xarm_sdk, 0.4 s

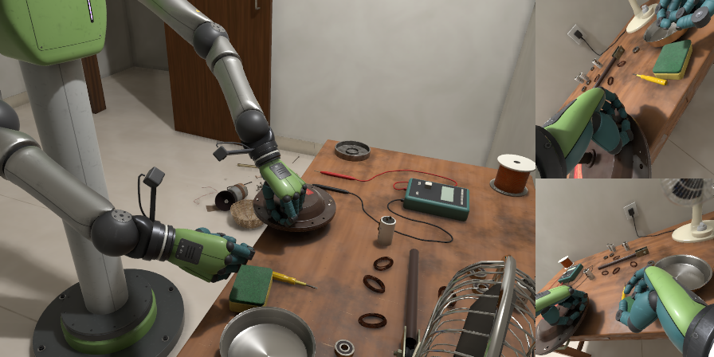R 731 -153 821, 8 86 -51, 100 -7 3, 5, tips 18 33 107, 18 61 108, 6 44 74, -10 40 66, -22 39 59. L 720 16 764, 9 -2 -100, -95 28 -9, 0, tips 18 -35 107, 20 -55 108, 7 -44 67, -10 -41 60, -22 -40 54. Camera 1103 -648 1318, -47 73 -50, 84 54 1
right.set_servo_cartesian([731.4, -152.6, 820.8, 176.7, -59.6, 88.7])
right.set_gripper_position(42)
right.move_thumb(17.6, 32.7, 106.8)
right.move_index(17.9, 61.0, 107.9)
right.move_middle(6.4, 43.6, 74.0)
right.move_ring(-10.2, 40.5, 65.5)
right.move_little(-21.8, 39.1, 59.3)
left.set_servo_cartesian([720.4, 15.5, 763.9, -174.7, 0.3, -106.4])
left.set_gripper_position(0)
left.move_thumb(18.4, -35.0, 106.5)
left.move_index(19.6, -55.0, 108.0)
left.move_middle(6.8, -43.6, 66.8)
left.move_ring(-9.7, -40.8, 59.6)
left.move_little(-21.9, -40.1, 54.1)

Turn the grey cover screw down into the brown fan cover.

right.set_servo_cartesian([731.5, -152.5, 820.8, 176.7, -59.6, 88.8])
right.set_gripper_position(43)
right.move_thumb(17.7, 31.8, 106.8)
right.move_index(18.0, 61.4, 107.8)
right.move_middle(6.3, 43.6, 73.7)
right.move_ring(-10.2, 40.5, 65.7)
right.move_little(-21.6, 39.0, 59.2)
left.set_servo_cartesian([719.1, 16.5, 763.2, -174.4, 0.2, -74.8])
left.set_gripper_position(82)
left.move_thumb(17.7, -29.1, 106.5)
left.move_index(18.3, -62.8, 108.0)
left.move_middle(6.8, -43.7, 71.3)
left.move_ring(-9.7, -40.7, 61.8)
left.move_little(-21.0, -39.9, 56.4)
